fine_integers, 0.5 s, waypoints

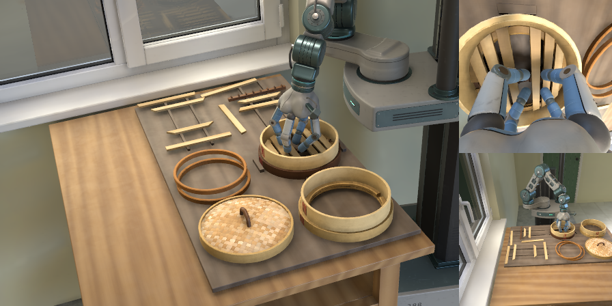R 371 214 62, 20 4 -98, 81 -56 15, 37, tips 0 -28 157, 28 0 158, 0 28 157, -28 0 158. Base. Camera 622 1754 1045, -4 -84 -54, -99 11 -8
37113,21394,6221,27065,14404,3098,3664,0,-2800,15733,2770,0,15767,0,2764,15742,-2778,0,15760,0,0,0

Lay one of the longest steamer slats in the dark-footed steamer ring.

40086,19407,10757,25340,17476,2754,3665,0,-2813,15786,2810,0,15781,0,2804,15756,-2782,0,15803,3,0,-1
